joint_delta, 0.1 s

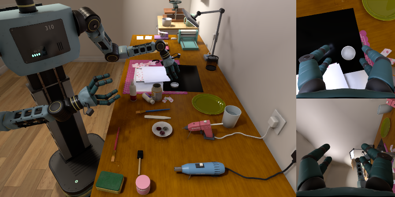R joints 9 21 -48 110 130 -17 80, 407 117 299, 35 90 25, 1 27 -96, 73, tips 19 -45 131, 19 45 131, -19 45 131, -19 -45 131. L joints -17 26 55 91 39 -73 72, 304 667 86, 43 24 -87, 50 -87 1, 75, tips 19 46 131, 19 -46 131, -19 -46 131, -19 46 131. Torso joints 745. Camera 949 -197 711, -57 54 -61, 69 72 -1

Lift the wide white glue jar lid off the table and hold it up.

R500500485506500531520501t500500500i500500500m500500500r500500500 L510505486485484505512501t500500500i500500500m500500500r500501500
